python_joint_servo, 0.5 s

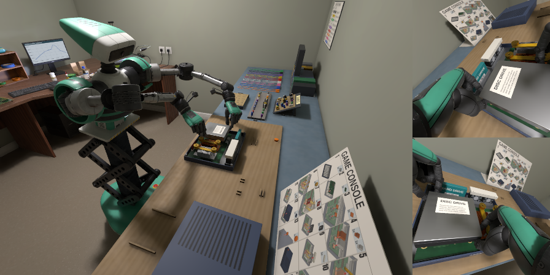R joints 115 7 -112 102 57 -87 134, 517 55 75, 23 10 -97, 85 -51 15, 11, tips 12 28 124, 15 63 125, 7 45 62, -10 43 56, -22 41 51. L joints 94 49 -90 75 117 -48 -24, 632 172 73, -8 -25 -96, -74 66 -12, 5, tips 12 -34 124, 15 -63 125, 7 -45 62, -10 -43 56, -22 -42 51. Torso joints 204. Base. Camera 847 -775 644, -29 78 -55, 94 34 -1
right.servo_j([2.001, 0.125, -1.949, 1.782, 0.991, -1.526, 2.336])
right.gripper.move(0.011)
right.move_thumb(0.012, 0.028, 0.124)
right.move_index(0.015, 0.063, 0.125)
right.move_middle(0.007, 0.045, 0.062)
right.move_ring(-0.010, 0.043, 0.056)
right.move_little(-0.022, 0.041, 0.051)
left.servo_j([1.642, 0.848, -1.567, 1.309, 2.046, -0.836, -0.426])
left.gripper.move(0.005)
left.move_thumb(0.012, -0.034, 0.124)
left.move_index(0.015, -0.063, 0.125)
left.move_middle(0.007, -0.045, 0.062)
left.move_ring(-0.010, -0.043, 0.056)
left.move_little(-0.022, -0.042, 0.051)
torso.move(0.204)
base.move(0.000, 0.000, 0.000)

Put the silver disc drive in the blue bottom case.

right.servo_j([1.980, 0.119, -1.961, 1.773, 0.957, -1.508, 2.352])
right.gripper.move(0.000)
right.move_thumb(0.017, 0.045, 0.119)
right.move_index(0.018, 0.048, 0.120)
right.move_ring(-0.011, 0.044, 0.055)
left.servo_j([1.633, 0.846, -1.578, 1.329, 2.027, -0.817, -0.403])
left.gripper.move(0.000)
left.move_thumb(0.020, -0.048, 0.119)
left.move_index(0.017, -0.049, 0.121)
left.move_ring(-0.010, -0.044, 0.056)
left.move_little(-0.021, -0.041, 0.052)
